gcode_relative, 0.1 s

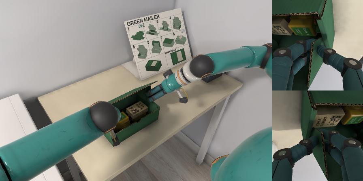R 525 -109 107, 58 33 -74, -27 94 21, 0, tips 0 -6 144, 12 9 148, -12 7 146. L 527 90 107, 57 -34 -75, 30 93 -20, 0, tips 0 6 144, 12 -9 148, -12 -7 145. Base. Camera 108 308 617, 60 -49 -64, -62 -78 2

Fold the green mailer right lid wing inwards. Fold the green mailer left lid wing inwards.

T1 M100 (thumb) 0.0 -11.2 5.9
T1 M100 (index) 0.0 12.2 7.2
T1 M100 (middle) 0.0 9.3 4.1
T2 M100 (thumb) 0.0 1.4 0.8
T2 M100 (middle) 0.0 -0.2 1.2
